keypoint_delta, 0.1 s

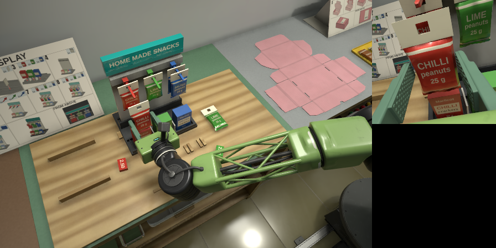R -106 610 439, -50 14 86, 86 0 50, 59. Base. Camera 806, 4 82 57, 100 -5 0

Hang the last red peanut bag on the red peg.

R494498509505474505495475499 B500500500
